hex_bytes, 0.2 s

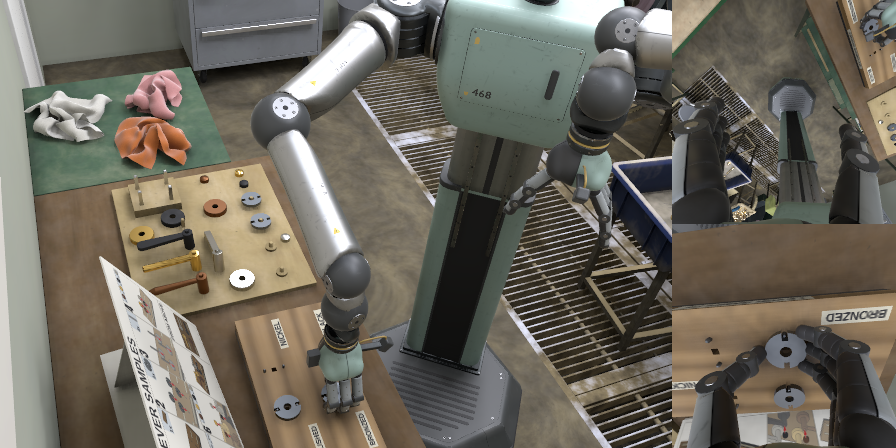R 69 1103 741, 0 100 -1, 33 -1 -94, 44, tips 0 -29 144, 23 22 146, 0 32 147, -23 23 146. L 402 733 829, 0 100 0, -95 0 31, 126, tips 0 76 145, 23 -74 147, 0 -74 147, -23 -74 147. Base. Camera 1160, 4 68 73, 100 -6 0

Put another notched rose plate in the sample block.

800800800800800800C4C8007B581A80080080080084D80F800800800800800800800800800000800800800800800800800800800800800800800800800
